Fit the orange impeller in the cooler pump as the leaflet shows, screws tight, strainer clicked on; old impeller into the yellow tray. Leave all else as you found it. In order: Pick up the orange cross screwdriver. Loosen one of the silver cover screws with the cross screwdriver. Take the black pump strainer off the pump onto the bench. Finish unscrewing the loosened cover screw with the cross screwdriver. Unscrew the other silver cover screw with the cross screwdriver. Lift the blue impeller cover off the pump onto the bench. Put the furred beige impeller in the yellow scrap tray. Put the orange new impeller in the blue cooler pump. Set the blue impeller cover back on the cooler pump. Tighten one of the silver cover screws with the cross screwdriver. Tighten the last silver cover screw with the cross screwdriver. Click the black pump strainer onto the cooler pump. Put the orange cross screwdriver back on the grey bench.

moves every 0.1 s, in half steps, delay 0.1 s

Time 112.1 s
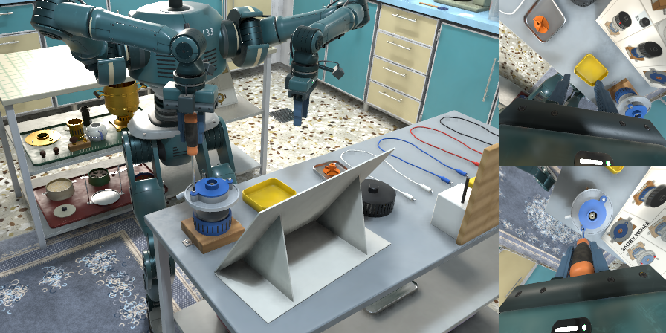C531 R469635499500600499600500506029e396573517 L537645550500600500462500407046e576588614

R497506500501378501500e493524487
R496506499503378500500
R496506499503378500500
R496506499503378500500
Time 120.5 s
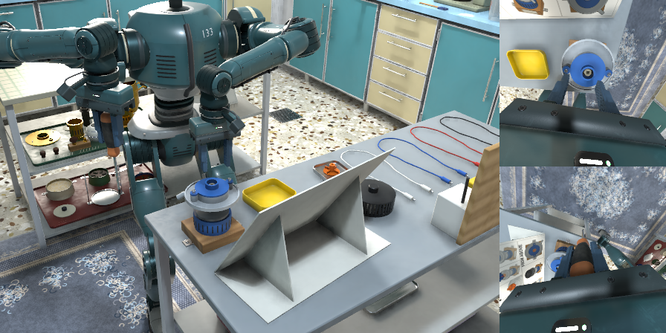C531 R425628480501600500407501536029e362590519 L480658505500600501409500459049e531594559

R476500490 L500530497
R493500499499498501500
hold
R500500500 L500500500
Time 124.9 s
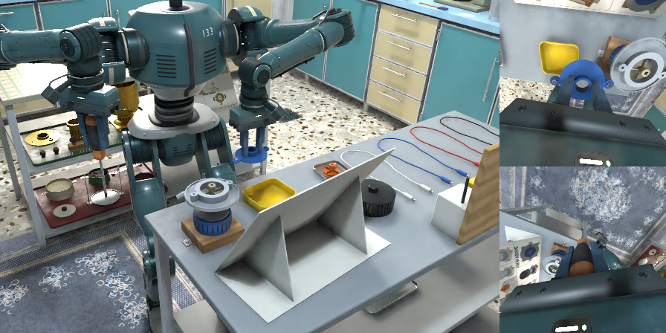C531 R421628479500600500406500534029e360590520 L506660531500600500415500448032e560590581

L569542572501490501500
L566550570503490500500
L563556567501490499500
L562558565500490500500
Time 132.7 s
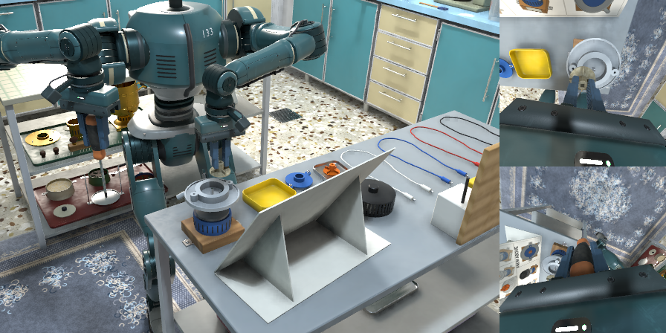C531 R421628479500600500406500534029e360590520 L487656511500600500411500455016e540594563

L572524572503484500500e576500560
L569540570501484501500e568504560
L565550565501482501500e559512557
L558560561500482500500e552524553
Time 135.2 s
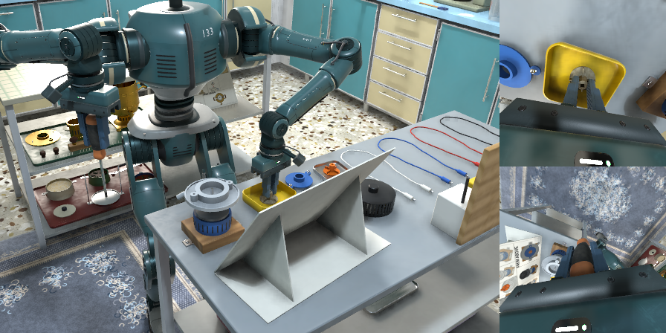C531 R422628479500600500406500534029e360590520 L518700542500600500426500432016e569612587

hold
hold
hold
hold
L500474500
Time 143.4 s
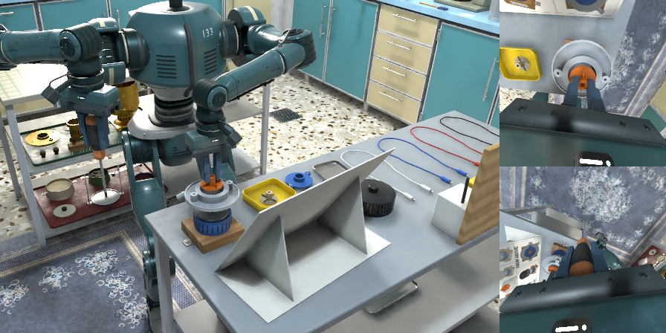C531 R421628479500600500406500534029e360590520 L480664504500600500412500452016e531599558

L501510501500504500500
L500510500
L500510500
L500510500
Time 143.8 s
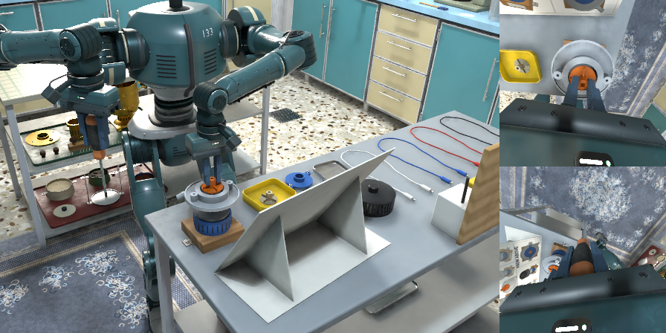C531 R421628479500600500406500534029e360590520 L480666505500600500411500455016e532600558

L500512500
L500512500
L500510500
L500510500
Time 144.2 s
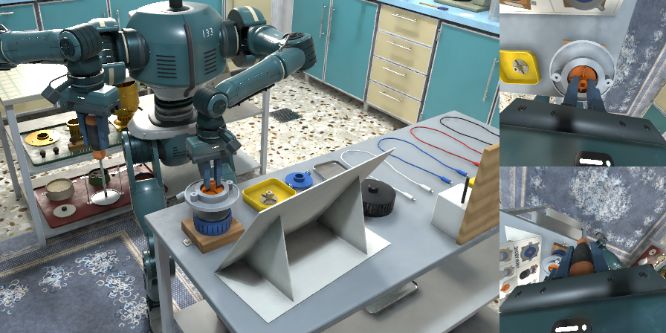C531 R421628479500600500406500534029e360590520 L480668505500600500411500455016e532601557

L500510500
L500510500
L500510500
L500512500
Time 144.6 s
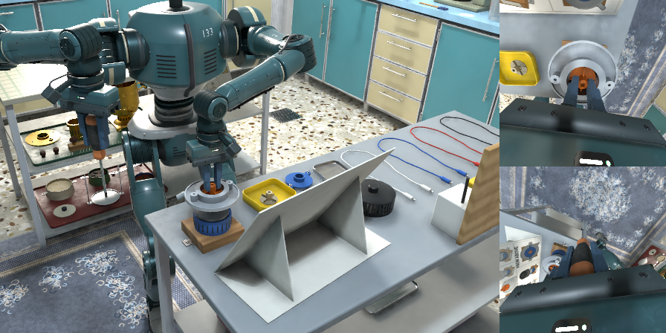C531 R421628479500600500406500534029e360590520 L480670505500600500411500455016e532602557

L500516500
L500500500
hold
hold
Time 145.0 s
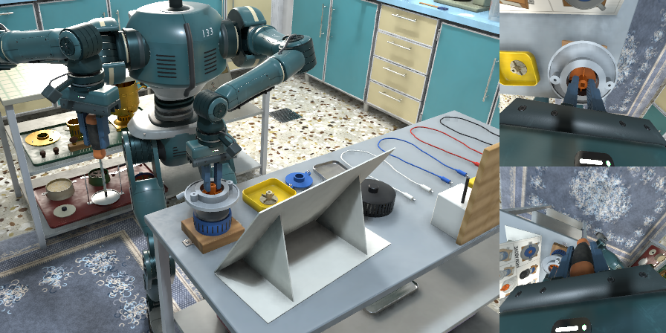C531 R421628479500600500406500534029e360590520 L480670505500600500411500455016e532602557

hold
hold
hold
L500500500500500500515
hold
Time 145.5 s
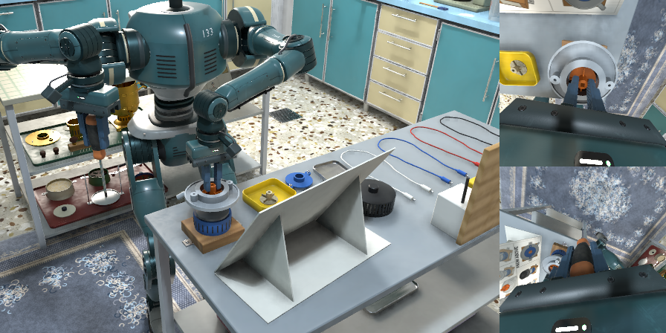C531 R421628479500600500406500534029e360590520 L480670505500600500411500455016e532602557

hold
hold
hold
hold
L499472501
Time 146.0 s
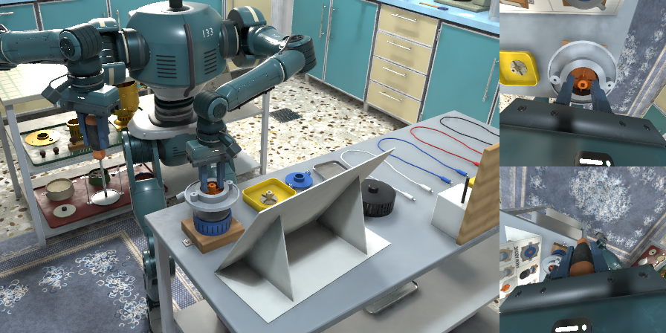C531 R422628479500600500406500534029e360590520 L480670505500600500411500455031e532602557

L503446506500500500518
L524442524500498500500
L548460548501494501500
L566484567501492501500
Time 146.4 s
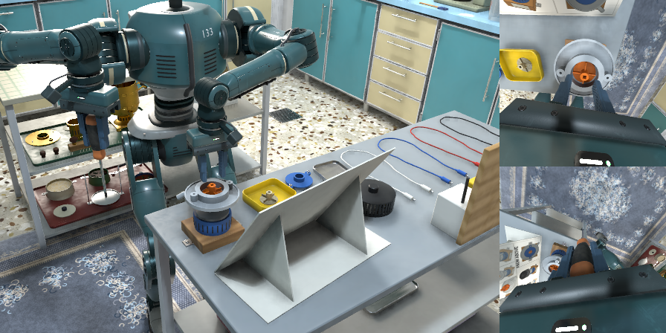C531 R421628479500600500406500534029e360590520 L482662507500600500411500454043e535598559

L573504577501490499500
L576516580501490499500
L577518581501490501500
L577520581501490501500e576502577
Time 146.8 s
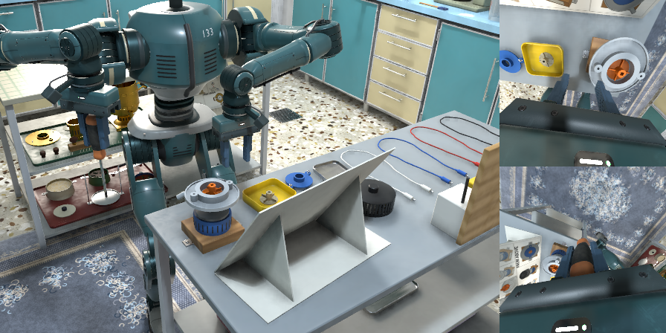C531 R421628479500600500406500534029e360590520 L496661521500600499414500449049e552595571

L576524580503490500500e568500579
L575528578503490500500
L573532577503490500500
L573536577500490500500
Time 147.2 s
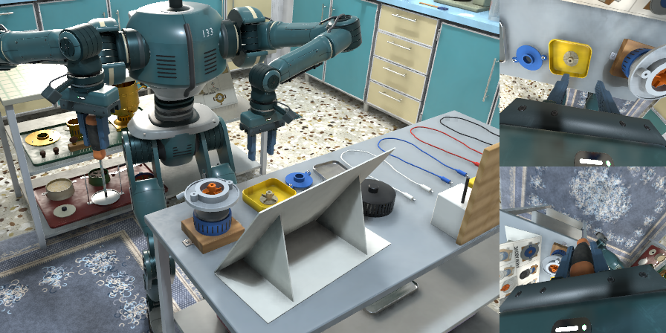C531 R421628479500600500406500534029e360590520 L513665538500600500418500442049e567596588

L572540575500490500500
L569542575501492501500
L569544572503492500500
L568544571501490499500
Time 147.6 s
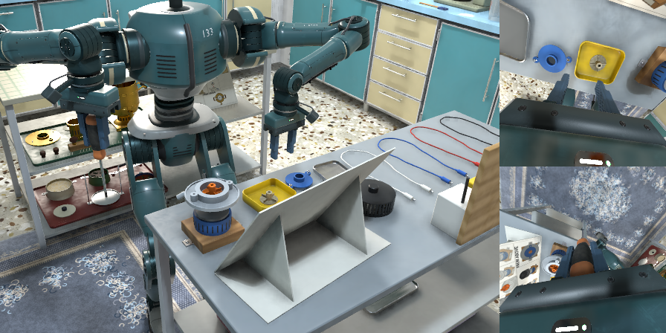C531 R421628479500600500406500534029e360590520 L528674554499600500422499437049e578603608

L562546565500490500500
L545546545500494500500
L525544526e500514525
L508528509e500502503
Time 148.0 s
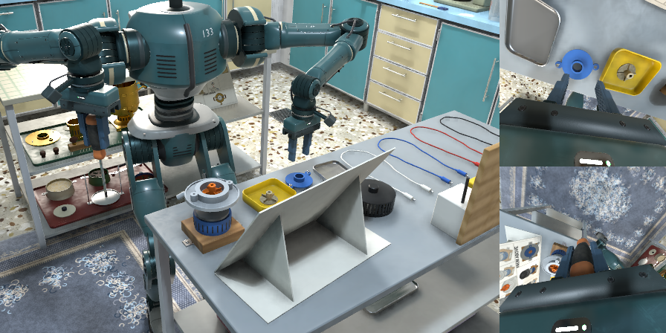C531 R422628479500600500406500534029e360590520 L542685568500600500427500432049e581609628

L503510503
hold
hold
hold
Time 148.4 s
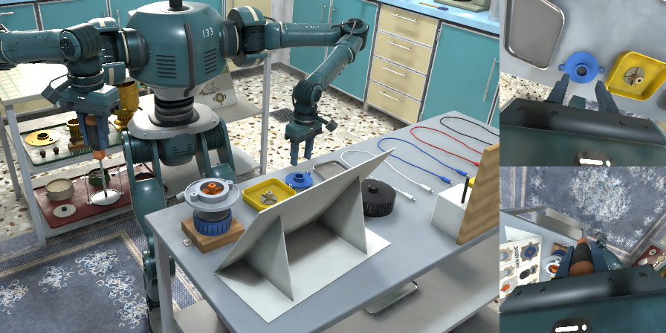C531 R422628479500600500406500534029e360590520 L542687568500600500427500432049e581609628

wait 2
L500520500
L500542500
L501554501
L501554501
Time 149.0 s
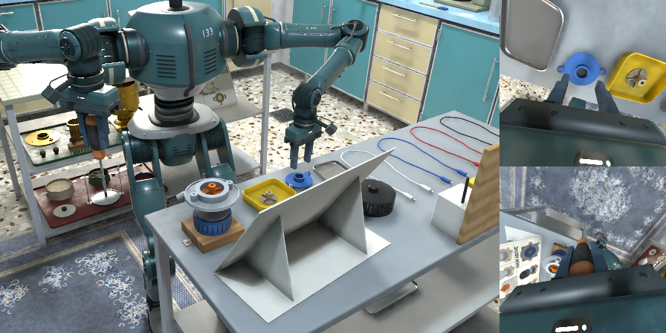C531 R421628479500600500406500534029e360590520 L542693568500600500426500432049e581611626

L501550501
L500542503
L500524500
L500508500
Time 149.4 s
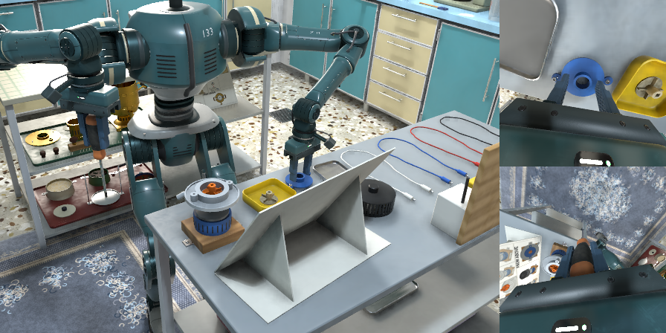C531 R422628479500600500406500534029e360590520 L543703569500600501426500432049e581614623

hold
L500500500500500500460
L500500500500500500460
L500500500500500500460
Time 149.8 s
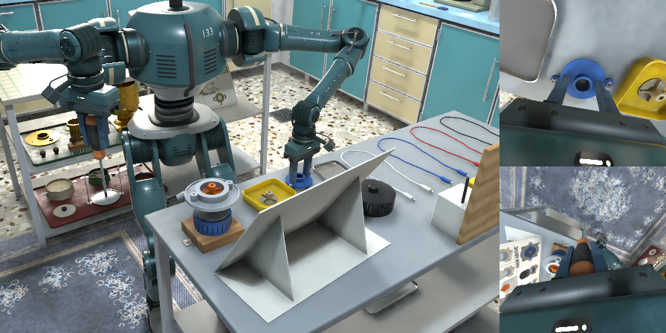C531 R421628479500600500406500534029e360590520 L543703569500600500426500432041e581614623

L500500500500500500464
hold
hold
hold
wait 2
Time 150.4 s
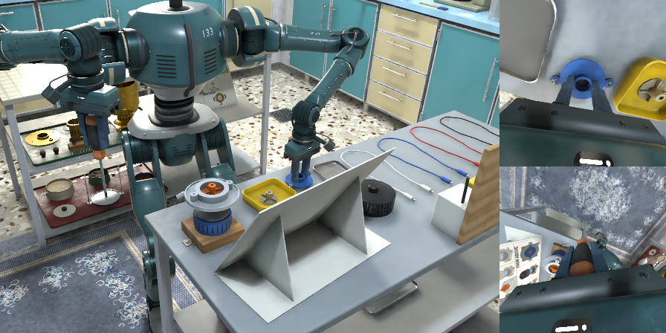C531 R421628479500600500406500534029e360590520 L543703569500600500426500432032e581614623

hold
L499472499
L496442496
L482424482500502500500e499468493
L466422466500506500500
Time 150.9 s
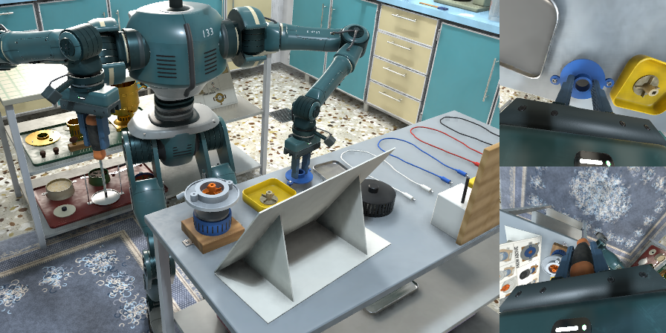C531 R422628479500600500406500534029e360590520 L542697568500600500427500432032e581613625

L454424450500508500500
L445426445500510500500
L442428439501510499500
L442428439501510499500
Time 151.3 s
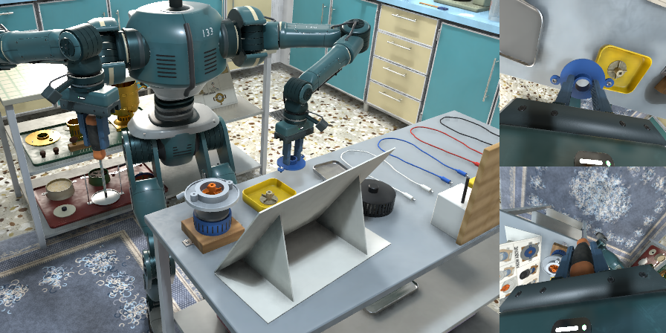C531 R422628479500600500406500534029e360590520 L533681559500600500423500436032e579606614

L442428439500510500500e468456422
L441428438499510501500
L438434435500510500500
L435444432500510500500
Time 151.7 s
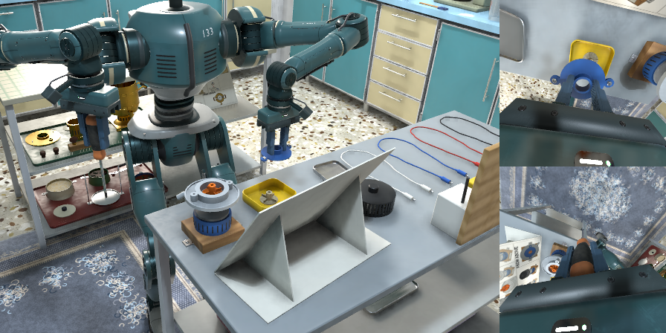C531 R421628479500600500406500534029e360590520 L519664544500600500418500443032e570595593

L431456428500512500500
L427468423499512499500e434480419
L424482420497510500500e427486420
L423492419497510500500e423496425
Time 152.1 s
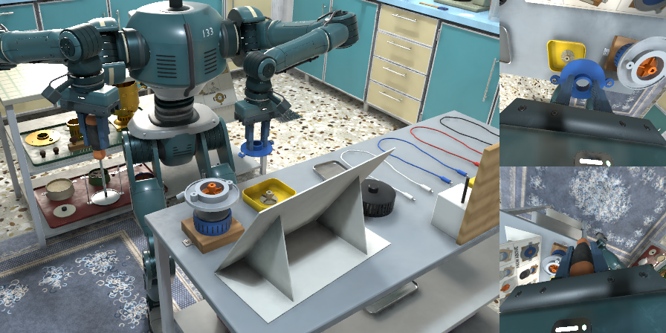C531 R422628479500600500406500534029e360590520 L506656531500600501414501449032e560592580

L423500419499510501500e418506429
L423506419499510501500
L428516422497510500500
L437526430497508500500
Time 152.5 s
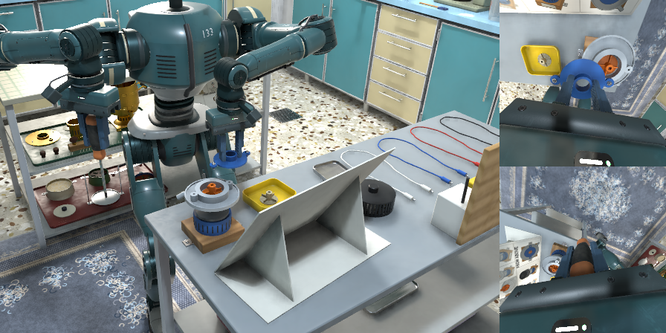C531 R421628479500600500406500534029e360591520 L489655514500600501411500455032e543593565

L461540457497506500500
L486548483
L501534496
hold
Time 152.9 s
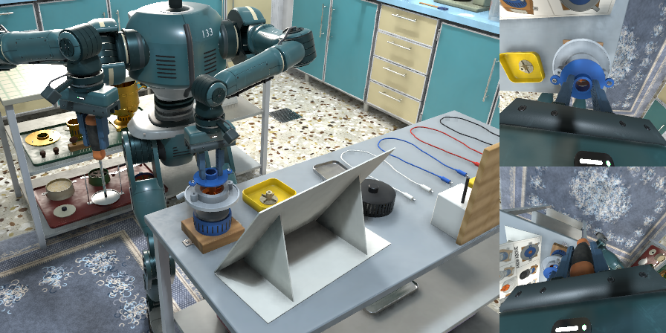C531 R421628479500600500406500534029e360591520 L480663505500600500409500459032e531599558

L500502500
hold
L501500501
hold
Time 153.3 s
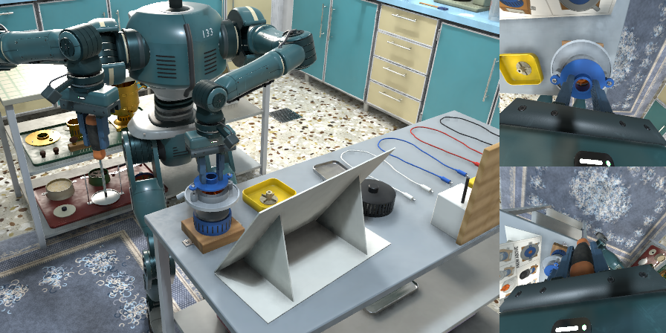C531 R421628479500600500406500534029e360591520 L480664504500600500409500459032e532599558

hold
hold
L500502500
L501506501
L501512501
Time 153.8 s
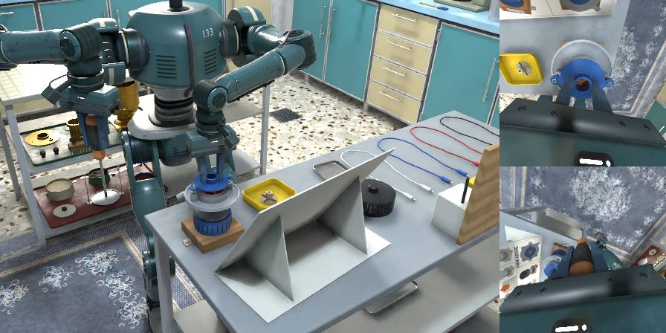C531 R421628479500600500406500534029e360591520 L480664505500600500409500459032e532599558

L501512501
L500510500
L501508499
L501508499
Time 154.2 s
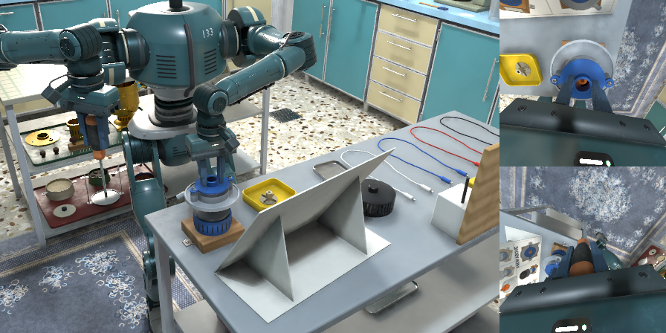C531 R421628479500600500406500534029e360591520 L480667505500600500409500459032e532600558

L500510500
L500510500
L500510500
L500512500
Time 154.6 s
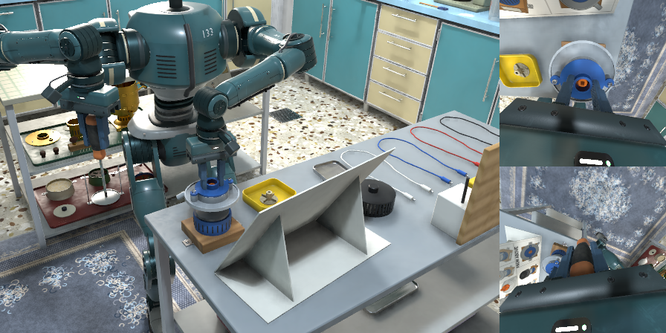C531 R421628479500600500406500534029e360590520 L480668505500600500409500459032e532601557

L500500500
hold
hold
hold
